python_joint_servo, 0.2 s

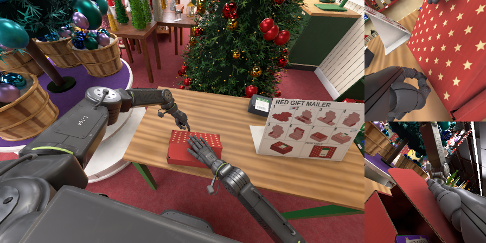R joints 3 30 -47 116 19 -24 7, 393 29 108, 32 46 -83, 55 62 56, 24, tips 47 87 62, 22 119 83, 4 129 86, -15 120 85, -35 101 74. L joints 74 27 -111 52 138 -55 -77, 546 145 65, -19 3 -98, -11 99 5, 0, tips 27 -65 79, 25 -92 102, 5 -34 54, -8 -32 49, -19 -32 46. Torso joints 798. Base. Head 15 52. Camera 126 20 681, 60 16 -78, 26 -97 0
right.servo_j([0.052, 0.527, -0.826, 2.029, 0.337, -0.413, 0.115])
right.gripper.move(0.024)
right.move_thumb(0.047, 0.087, 0.062)
right.move_index(0.022, 0.119, 0.083)
right.move_middle(0.004, 0.129, 0.086)
right.move_ring(-0.015, 0.120, 0.085)
right.move_little(-0.035, 0.101, 0.074)
left.servo_j([1.295, 0.469, -1.941, 0.916, 2.417, -0.962, -1.350])
left.gripper.move(0.000)
left.move_thumb(0.027, -0.065, 0.079)
left.move_index(0.025, -0.092, 0.102)
left.move_middle(0.005, -0.034, 0.054)
left.move_ring(-0.008, -0.032, 0.049)
left.move_little(-0.019, -0.032, 0.046)
torso.move(0.798)
base.move(0.000, 0.000, 0.000)
head.move(0.263, 0.899)

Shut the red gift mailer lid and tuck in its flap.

right.servo_j([0.026, 0.528, -0.830, 2.016, 0.328, -0.396, 0.112])
right.move_index(0.022, 0.120, 0.082)
right.move_middle(0.004, 0.128, 0.086)
right.move_ring(-0.016, 0.122, 0.080)
right.move_little(-0.035, 0.100, 0.075)
left.servo_j([1.294, 0.468, -1.940, 0.913, 2.418, -0.964, -1.352])
left.move_thumb(0.028, -0.065, 0.079)
left.move_index(0.024, -0.092, 0.102)
left.move_ring(-0.008, -0.032, 0.050)
left.move_little(-0.018, -0.032, 0.046)
